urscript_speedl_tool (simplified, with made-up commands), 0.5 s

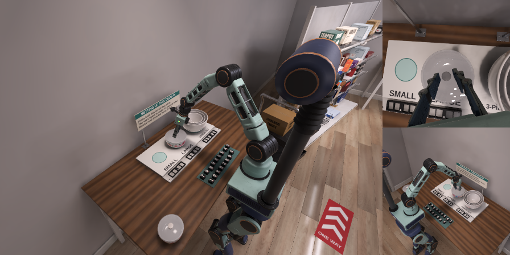R -102 826 980, -30 95 9, 28 0 96, 44. Base. Camera 944, 0 62 78, 100 -1 0

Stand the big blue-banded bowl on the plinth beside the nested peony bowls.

speedl(in_tool([-0.001, -0.021, -0.066, 0.03, 0.01, -0.07]), a=5)
rq_move(162)
set_base([0.000, 0.000, 0.000])
